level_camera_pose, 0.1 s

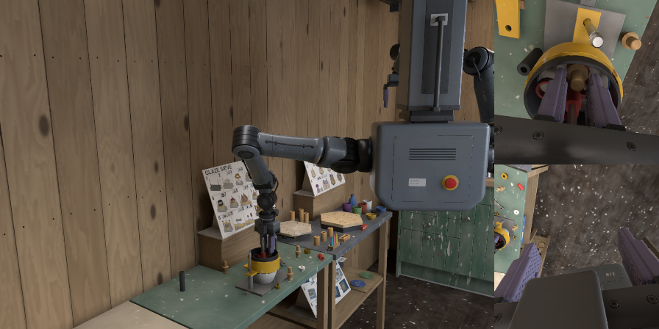R 621 81 1708, 0 100 0, 99 0 -15, 94. L 68 645 1583, 0 100 1, 80 1 -60, 25. Base. Camera 774, 0 18 98, 100 2 0
R655520677500600500599500485094 L517661646500600501580501440025 B500500500

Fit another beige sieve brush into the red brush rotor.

L517659646
